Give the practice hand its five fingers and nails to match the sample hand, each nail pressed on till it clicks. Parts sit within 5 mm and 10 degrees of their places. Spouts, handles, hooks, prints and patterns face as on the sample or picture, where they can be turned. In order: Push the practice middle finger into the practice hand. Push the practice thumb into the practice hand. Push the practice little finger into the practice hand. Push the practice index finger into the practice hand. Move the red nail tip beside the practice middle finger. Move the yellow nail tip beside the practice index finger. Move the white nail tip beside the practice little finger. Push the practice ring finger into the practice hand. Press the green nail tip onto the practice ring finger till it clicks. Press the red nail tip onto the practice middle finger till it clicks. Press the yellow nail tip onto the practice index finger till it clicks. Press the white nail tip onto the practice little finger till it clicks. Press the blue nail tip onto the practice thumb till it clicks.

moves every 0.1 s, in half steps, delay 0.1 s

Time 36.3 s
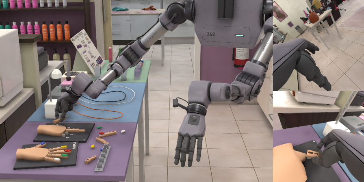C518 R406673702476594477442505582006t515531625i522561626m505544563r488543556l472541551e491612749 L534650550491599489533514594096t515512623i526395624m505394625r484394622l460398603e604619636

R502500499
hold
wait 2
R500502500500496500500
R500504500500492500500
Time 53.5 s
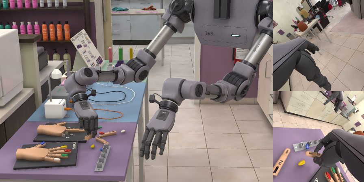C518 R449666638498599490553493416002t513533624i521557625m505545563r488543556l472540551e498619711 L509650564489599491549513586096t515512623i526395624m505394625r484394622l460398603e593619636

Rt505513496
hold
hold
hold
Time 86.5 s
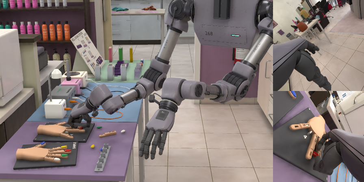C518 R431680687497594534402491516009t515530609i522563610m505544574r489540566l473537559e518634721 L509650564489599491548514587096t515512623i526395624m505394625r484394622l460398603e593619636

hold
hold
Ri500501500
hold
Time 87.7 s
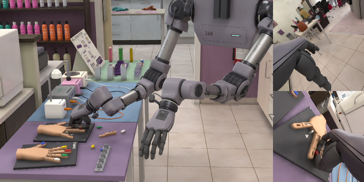C518 R432681687497594535402491516000t515535609i522556610m505544574r489540566l473537559e518634721 L509650564489599491548514587096t515512623i526395624m505394625r484394622l460398603e593619636

Rm500500497r500500497l500501498
Rt501503499i500498499l500500498
Rt500503499m500500497r500500497l500500497
Rm500500497r500501497l500500498
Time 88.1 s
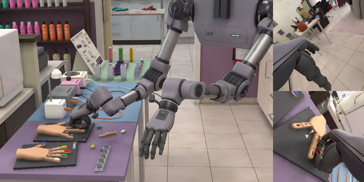C518 R432681687497594535402491516000t516535608i522555609m505544571r489540563l473538558e518634721 L509650564489599491548514587096t515512623i526395624m505394625r484394622l460398603e593619636

Ri500498499
Rl500501499
R503502501m500500499
R507502502
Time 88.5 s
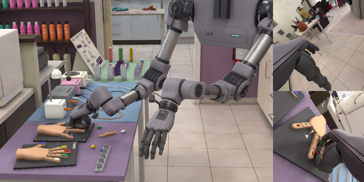C518 R432680687497594535402491516000t515535608i522555609m505544569r488541561l473538556e519634721 L509650564489599491548514587096t515512623i526395624m505394625r484394622l460398603e593619636

R511500501
R513500502i500499500
R513500502
R513502502t500502499
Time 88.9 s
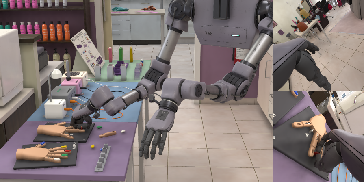C518 R434680687497594534402491516000t515536608i522554608m505544568r488541561l473538555e520635722 L509650564489599491548514587096t515512623i526395624m505394625r484394622l460398603e593619636

R513502500l500500499
R511500501i500499500r500500499
R509500501t501502499i500498500m500500499
hold
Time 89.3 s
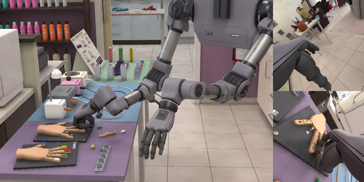C518 R436680688497594534402491516000t515537607i521553608m505544568r488541560l473538554e522635723 L509650564489599491548514587096t515512623i526395624m505394625r484394622l460398603e593619636

Rt501502499m500500498r500500499l500501499
Rt501503499i500498500
Rm500500498r500501498l500501499
Rt500504499l500500499
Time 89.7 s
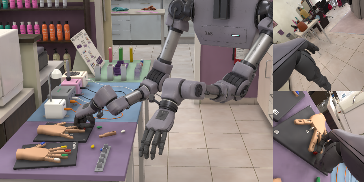C518 R436680688497594534402491516000t515537607i521552608m505544566r488541559l472539554e522635723 L509650564489599491548514587096t515512623i526395624m505394625r484394622l460398603e593619636

R497504499t500503499
R496504499i500499500
R496504499t501502499i500500501m500500501r500500501l500500501
R496504499i500501501m500500502r500499502
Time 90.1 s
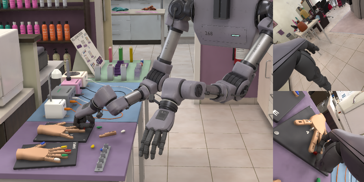C518 R436680687497594534402491516000t515537608i521552608m505544565r488542558l472539553e522635723 L509650564489599491548514587096t515512623i526395624m505394625r484394622l460398603e593619636

R496504499t501501500m500500503r500499503l500499502
R496504499m500500503r500499503l500499502
Rm500500503l500499502
Rt500502499
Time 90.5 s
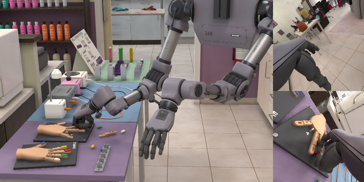C518 R435680687497594534402491516000t515537608i521552608m505544569r489541561l473538555e521635722 L509650564489599491548514587096t515512623i526395624m505394625r484394622l460398603e593619636

hold
hold
R500500500
hold
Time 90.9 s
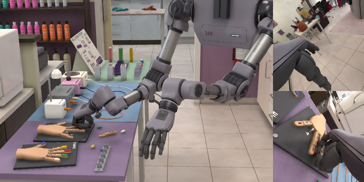C518 R435680687497594534402491516000t515537608i521552608m505544570r489541562l473538556e521635722 L509650564489599491548514587096t515512623i526395624m505394625r484394622l460398603e593619636

hold
hold
Ri500500501
Rt500501500i500500501
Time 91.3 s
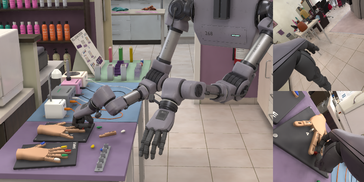C518 R435680687497594534402491516000t515537608i521552608m505544570r489541562l473538556e521635722 L509650564489599491548514587096t515512623i526395624m505394625r484394622l460398603e593619636

Rt500499500i500501500
hold
Rt500498500i500502500
Ri500502500
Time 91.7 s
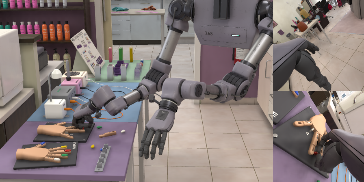C518 R435680687497594535402491516000t515536608i521553608m505544570r489541562l473538556e521635722 L509650564489599491548514587096t515512623i526395624m505394625r484394622l460398603e593619636

Rt500496500i500504500
Rt500494500i501509501m500500501r500500501l500500501
Rm500500503r500499503l500500502
Rt501497500m500500503r500499503l500500503
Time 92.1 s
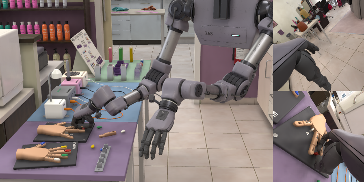C518 R435680687497594535402491516007t515531608i522561609m505544571r489540563l473538557e521635722 L509650564489599491548514587096t515512623i526395624m505394625r484394622l460398603e593619636

Rm500500503r500500503
hold
Rr500500501
hold
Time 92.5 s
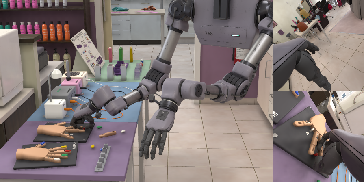C518 R435680687497594535402491516008t516530608i522563609m505544574r489540566l473538559e521635722 L509650564489599491548514587096t515512623i526395624m505394625r484394622l460398603e593619636

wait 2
R501496502
R501492502496500501500
R503490501489500499500
R503490503483500499500
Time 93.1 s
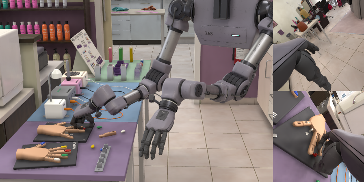C518 R435679687497595532402491516008t516530608i522563609m505544574r489540566l473538559e521635724 L509650564489599491548514587096t515512623i526395624m505394625r484394622l460398603e593619636

R502492506479500498500
R502492508476500497500
R504492505474500498500
R503494503474500498500
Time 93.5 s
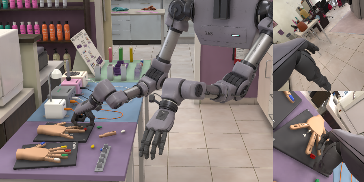C518 R435677688498599516402495517008t516530608i522563609m505544574r489540566l473538559e520635734 L509650564489599491548513587096t515512623i526395624m505394625r484394622l460398603e593619636

R503494503477500499500
R503494503480500498500
hold
R501498502496500499500
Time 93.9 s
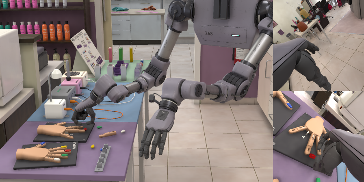C518 R436676688499600501402499518008t516530608i522563609m505544574r489540566l473538559e519633741 L509650564489599491548513587096t515512623i526395624m505394625r484394622l460398603e593619636

R500500500
hold
hold
R504494499500496500500
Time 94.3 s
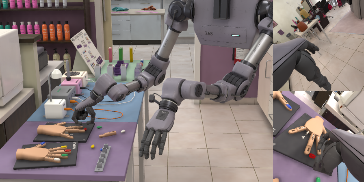C518 R436676688499600500402499518008t516530608i522563609m505544574r489540566l473538559e519633742 L509650564489599491548514587096t515512623i526395624m505394625r484394622l460398603e593619636

R508492499503494501500
R508504499
R506516498500498500500
R502514499
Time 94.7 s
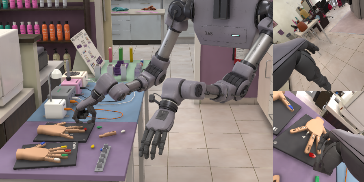C518 R438676688499600501401499515008t516530608i522563609m505544574r489540566l473538559e520634743 L509650564489599491548514587096t515512623i526395624m505394625r484394622l460398603e593619636

hold
hold
hold
R497508497
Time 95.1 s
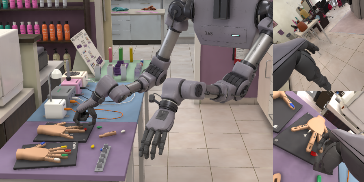C518 R438678688499600500401499514008t516530608i522563609m505544574r489540566l473538559e521634743 L509650564489599491548514587096t515512623i526395624m505394625r484394622l460398603e593619636

R494516494500498500500
R496520493
R497518499500498500500
R500512500
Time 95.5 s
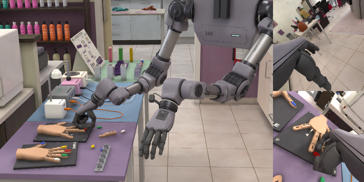C518 R437681687499600500401499513008t516530608i522563609m505544574r489540566l473538559e521634741 L509650564489599491548514587096t515512623i526395624m505394625r484394622l460398603e593619636

hold
hold
hold
Rt500503500i500497500
Rt500505500i500496500
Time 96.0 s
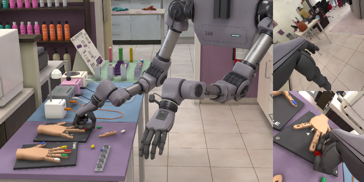C518 R437682687499600500401499513008t516530608i522562609m505544574r489540566l473538559e521634741 L509650564489599491548514587096t515512623i526395624m505394625r484394622l460398603e593619636

Ri500496500
Rt500503500i500496500
Rt500502500i500496500
Rt500502500i500496500
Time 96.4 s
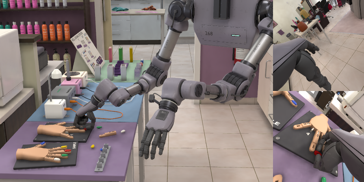C518 R437682687499600500401499513001t516534608i522558609m505544574r489540566l473538559e521634741 L509650564489599491548514587096t515512623i526395624m505394625r484394622l460398603e593619636

Rt500500499i500499499
Rt501503498i500497498m500500497r500500498l500500498
Rr500500497
Rt501504498i500496498m500500497r500500497l500500498
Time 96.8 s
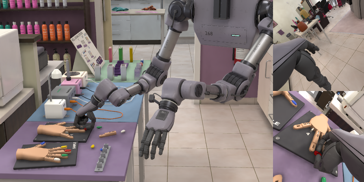C518 R437682687499600500401499513001t516534608i522557609m505544572r489540564l473538558e521634741 L509650564489599491548514587096t515512623i526395624m505394625r484394622l460398603e593619636

Rm500500497r500500497l500500498
Rm500500497r500500497l500500498
Rm500500497r500500497l500500498
R500494500
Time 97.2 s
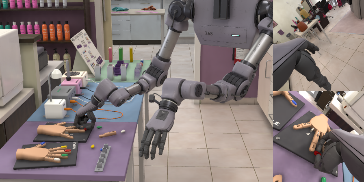C518 R437682687499600500401499513001t516534608i522557609m505544568r489540560l473538555e521634741 L509650564489599491548514587096t515512623i526395624m505394625r484394622l460398603e593619636

R500482500m500500497r500501498l500501498
R507472502500496500500
R514470506500490500500
R533476512500480500500m500501499r500501499l500501498
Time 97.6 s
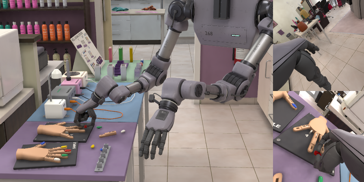C518 R438677687499600500400499510001t516534608i522557609m505544565r488541559l473539553e521634744 L509650564489599491548514587096t515512623i526395624m505394625r484394622l460398603e593619636

R556484518500466500500
R581492525500450500500
R600496529500438500500
R597508528499440498500
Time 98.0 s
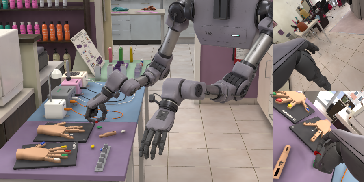C518 R455674692498600500403498475002t516534608i522557609m505545565r488542558l472540552e528629765 L509650564489599491548513587096t515512623i526395624m505394625r484394622l460398603e593619636

R583524522499450498500
R555536514497466499500
R527542506497484499500
R507534502499494498500
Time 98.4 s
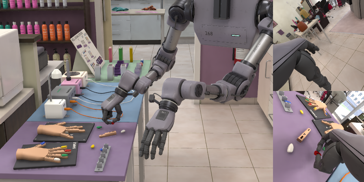C518 R468681695499600499413498451002t516534608i522557609m505545565r488542558l472540552e536625775 L509650564489599491548513587096t515512623i526395624m505394625r484394622l460398603e593619636

R499516498500498500500
hold
hold
hold
R500500500
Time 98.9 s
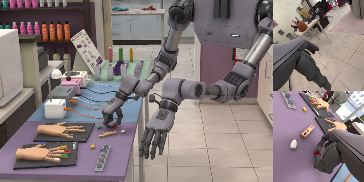C518 R468683695499600499414499450002t516534608i522557609m505545565r488542558l472540552e537626774 L509650564489599491548514587096t515512623i526395624m505394625r484394622l460398603e593619636

R501504502
R501506502
hold
R500502500
R500502500501500497500
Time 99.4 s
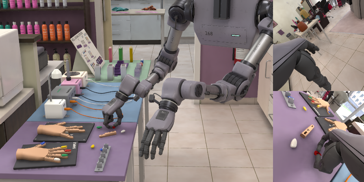C518 R468684695499600499414498450002t516534608i522557609m505545565r488542558l472540552e537626774 L509650564489599491548514587096t515512623i526395624m505394625r484394622l460398603e593619636

hold
R500500500500500500500
R500500500
R500500500t501503499i500497499
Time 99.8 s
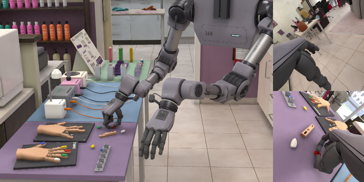C518 R468684695499600500414499450002t516534608i522557609m505545565r488542558l472540552e537626774 L509650564489599491548514587096t515512623i526395624m505394625r484394622l460398603e593619636

Rt500501500i500499500
Rt500499500i500501500
hold
Rt500498500i500502500
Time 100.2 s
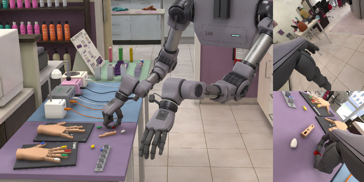C518 R468684695499600500414499450002t516534608i522557609m505545565r488542558l472540552e537626774 L509650564489599491548514587096t515512623i526395624m505394625r484394622l460398603e593619636

Rt500496500i501505500m500499504r500499503l500499503
Rm500500506r500499505l500499504
Ri500504500m500500506r500499506l500499505
Rm500500505r500499505l500499504
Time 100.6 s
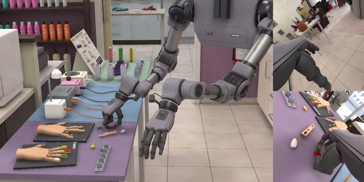C518 R468684695499600500414499450008t516530608i522562609m505544569r489541562l473539555e537626774 L509650564489599491548514587096t515512623i526395624m505394625r484394622l460398603e593619636

Rl500499504
Rm500499502
Rr500500501
Rm500500501
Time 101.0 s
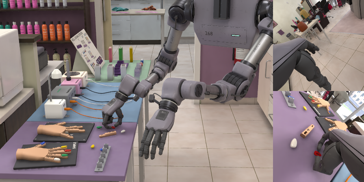C518 R468684695499600500414499450009t515529608i522563609m505544574r489540566l473538559e537626774 L509650564489599491548514587096t515512623i526395624m505394625r484394622l460398603e593619636

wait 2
R500480500500498500500t500496500i500504500
R500462500497494499500t500495500i500505500
R496458501494476494500
R496464499492458488500i500502500
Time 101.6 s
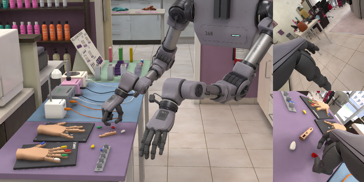C518 R468678695501600498418500443015t515525608i523568609m505544574r489540566l473538559e530620780 L509650564489599491548514587096t515512623i526395624m505394625r484394622l460398603e593619636

R494474500490442482500
R495490497489434478500
R495498497491438480500
R495500497493442479500
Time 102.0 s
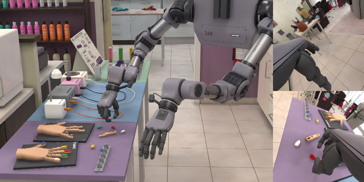C518 R467675695517598495451504413016t515525608i523568609m505544574r489540566l473538559e505598787 L509650564489599491548514587096t515512623i526395624m505394625r484394622l460398603e593619636

R493500498498444480500
R492500496499438477500
R496500493502430474500
R499498492504426473500
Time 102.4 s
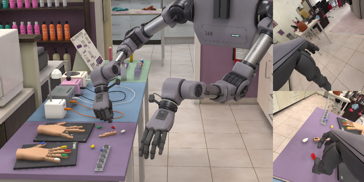C518 R466675695533594507496509400016t515524608i523568609m505544574r489540566l473538559e496601776 L509650564489599491548514587096t515512623i526395624m505394625r484394622l460398603e593619636

R501500491507428475500
R500506494508434479500
R500514494509448482500
R501524496509466489500
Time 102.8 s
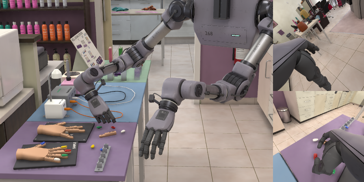C518 R467676695539588529543510410016t515524608i523568609m505544574r489540566l473538559e496617751 L509650564489599490548514587096t515512623i526395624m505394625r484394622l460398603e593619636

R503526497506480494500
R502518499
hold
R500500500
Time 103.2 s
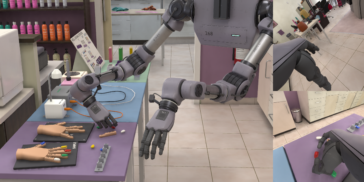C518 R467680695539586534551511415016t515524608i523568609m505544574r489540566l473538559e497620743 L509650564489599491548514587096t515512623i526395624m505394625r484394622l460398603e593619636

hold
R502502499
R506510498
R508518499500502500500
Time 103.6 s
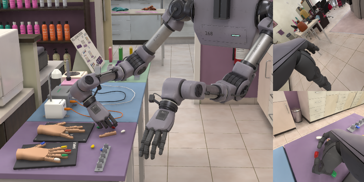C518 R467681695538586535551512415016t515524608i523568609m505544574r489540566l473538559e498620743 L509650564489599491548514587096t515512623i526395624m505394625r484394622l460398603e593619636

R506522500
R502518499
R499508498
hold
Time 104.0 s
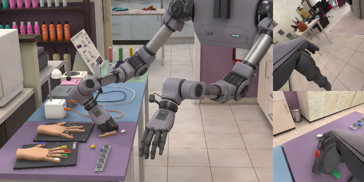C518 R468684695539586534550512414016t515524608i523568609m505544574r489540566l473538559e499622741 L509650564489599491548514587096t515512623i526395624m505394625r484394622l460398603e593619636

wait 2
Rt500504500i500496500
Rt500505500i500495500
hold
Ri500495500
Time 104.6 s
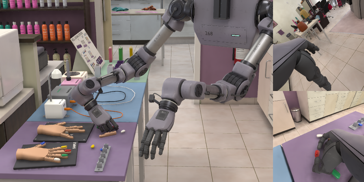C518 R468684694539586534550512414011t515528608i522564609m505544574r489540566l473538559e499622741 L509650564489599491548514587096t515512623i526395624m505394625r484394622l460398603e593619636

Ri500495500
Rt500498500i500499500
Rt501502498i500498498m500500498r500500498l500500498
Rm500500497r500500497
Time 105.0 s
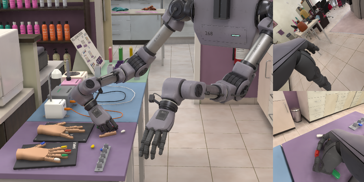C518 R468684694539586534550512414010t515527608i522562610m505544574r489540566l473538559e499622741 L509650564489599491548514587096t515512623i526395624m505394625r484394622l460398603e593619636

Rt501505499i500495498m500500497r500500497l500500497
Rt500504499m500500497r500500497
Rm500500497r500500497l500500498
Rm500500497r500500497l500500498
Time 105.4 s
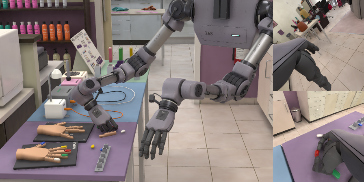C518 R468684694539586534550512414010t515527608i522562609m505544570r489540562l473538556e499622741 L509650564489599491548514587096t515512623i526395624m505394625r484394622l460398603e593619636

Rm500500497r500500497l500500498
R500492500m500500497r500501498l500501498
R500480500
R500472500499502503500m500501498r500501499l500501498
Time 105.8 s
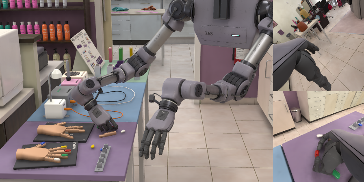C518 R468683694539586534550511414010t515527608i522562610m505544566r488541559l473538554e498621743 L509650564489599491548514587096t515512623i526395624m505394625r484394622l460398603e593619636

R499468498497504503500
R499468492495506506500
R497468484493512511500
R497474471487522519500
